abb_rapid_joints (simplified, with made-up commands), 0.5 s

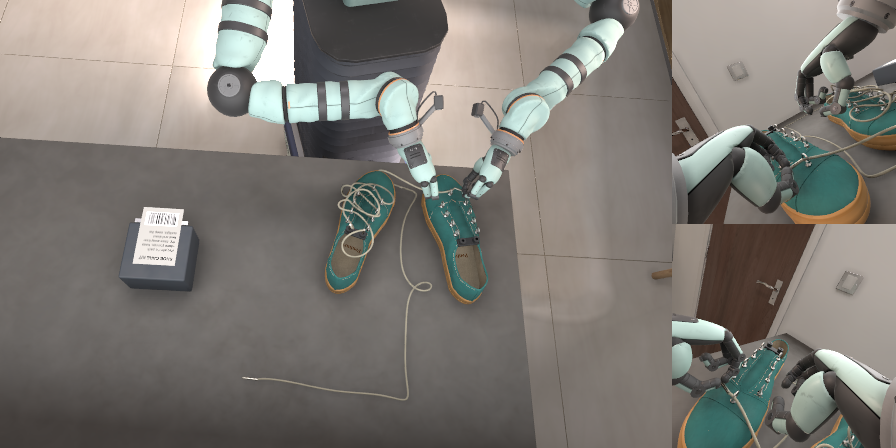R joints 61 38 -65 112 40 -85 123, 521 -11 95, 22 36 -91, 97 -9 21, 7, tips 15 26 90, 15 53 92, 5 37 62. L joints 51 53 -64 105 28 -27 79, 528 63 59, 17 -52 -84, -85 35 -39, 0, tips 15 -33 90, 16 -45 92, 5 -37 56. Torso joints 250. Base. Camera 917 -356 1014, -36 14 -92, 23 97 6
T_ROB_R: MoveAbsJ [61.5,38.2,-64.7,111.6,40.5,-85.2,122.9], v10, fine, tool0;
T_ROB_R: g_MoveTo 6.6;
T_ROB_R: Set_thumb [14.7,25.6,90.4];
T_ROB_R: Set_index [14.6,53.2,92.0];
T_ROB_R: Set_middle [5.3,36.5,62.3];
T_ROB_L: MoveAbsJ [51.4,52.5,-63.5,105.0,27.9,-26.8,79.0], v10, fine, tool0;
T_ROB_L: g_MoveTo 0.0;
T_ROB_L: Set_thumb [14.7,-32.5,90.2];
T_ROB_L: Set_index [16.2,-44.6,91.9];
T_ROB_L: Set_middle [5.2,-37.1,55.9];
Set_torso [249.8];
Set_base [0.0,0.0,0.0];

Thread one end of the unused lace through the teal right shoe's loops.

T_ROB_R: MoveAbsJ [60.2,32.3,-64.4,108.8,36.1,-89.5,129.0], v50, fine, tool0;
T_ROB_R: g_MoveTo 6.5;
T_ROB_R: Set_thumb [14.7,25.7,90.4];
T_ROB_R: Set_index [15.2,52.6,91.7];
T_ROB_R: Set_middle [5.3,36.6,62.2];
T_ROB_L: MoveAbsJ [43.5,49.1,-55.9,110.1,13.3,-39.3,83.8], v80, fine, tool0;
T_ROB_L: Set_thumb [15.6,-36.6,88.4];
T_ROB_L: Set_index [16.6,-41.2,90.4];
T_ROB_L: Set_middle [5.2,-37.1,56.2];
Set_base [0.0,-0.1,0.0];
